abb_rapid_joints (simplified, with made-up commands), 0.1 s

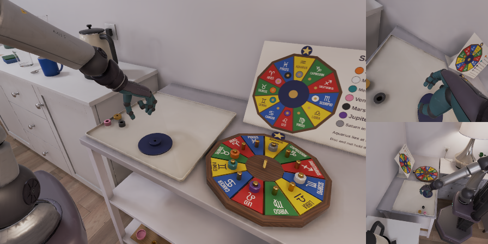R joints -53 5 -26 120 -40 30 66, 454 145 89, 1 0 -100, 99 -14 1, 43, tips 15 18 125, 24 75 125, 6 75 126, -10 40 66, -22 39 59. Torso joints 470. Base. Camera 133 -420 462, 56 62 -55, 73 -69 -3
MoveAbsJ [-52.7,4.6,-26.1,120.4,-40.0,29.7,65.8], v10, fine, tool0;
g_MoveTo 42.6;
Set_thumb [15.4,17.6,124.8];
Set_index [23.6,75.1,125.3];
Set_middle [6.2,75.4,125.6];
Set_ring [-10.3,40.3,65.9];
Set_little [-21.7,38.9,59.3];
Set_torso [469.5];
Set_base [0.0,0.0,0.0];

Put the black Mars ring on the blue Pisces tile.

MoveAbsJ [-58.7,7.6,-21.0,118.5,-42.2,31.6,72.4], v400, fine, tool0;
Set_thumb [15.5,17.4,124.8];
Set_index [23.5,75.3,125.7];
Set_middle [6.2,75.4,125.5];
Set_ring [-10.3,40.4,66.0];
Set_little [-21.2,39.4,58.9];
Set_base [0.0,0.1,0.0];
